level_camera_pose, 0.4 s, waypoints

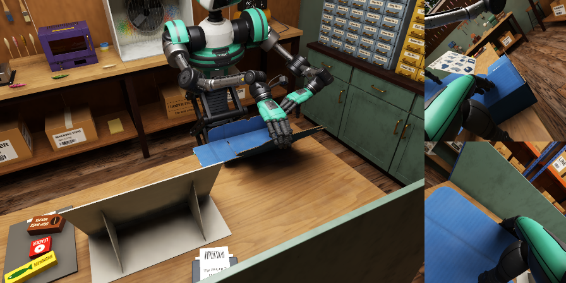R 190 597 833, 8 98 -21, 38 -22 -90, 84, tips 15 -3 125, 21 97 125, 4 96 125, -13 97 122, -28 100 105. L 287 695 1140, -27 95 -12, 89 30 34, 96, tips 15 12 123, 21 -105 124, 4 -107 125, -12 -106 121, -28 -104 102. Base. Camera 1584, -4 58 81, 100 6 0
R547649458508598479538478410084t500500500i500500500m500500500r500500500l500500500 L572674535473595488589530534096t500500500i500500500m500500500r500500500l500500500 B500500500

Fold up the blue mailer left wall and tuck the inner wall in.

R543643468509596474537473411057t501523501i500488502m500494500r500495500l500498502 L572674535473596489589529534096t500500501m499501500r500500499
